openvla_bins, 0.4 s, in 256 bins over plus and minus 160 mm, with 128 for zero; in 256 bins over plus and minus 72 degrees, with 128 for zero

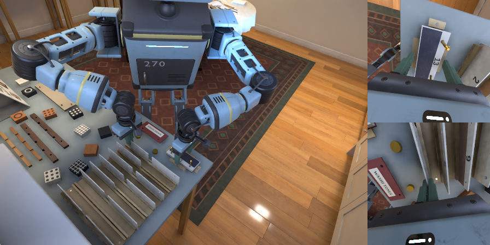R -227 78 905, -9 69 72, -62 52 -58, 2. L -1 139 907, -9 69 71, -62 52 -59, 73. Base. Camera 767, 8 -70 -71

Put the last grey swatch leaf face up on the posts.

131 111 112 130 130 126 1 129 111 110 126 127 129 169 128 128 128
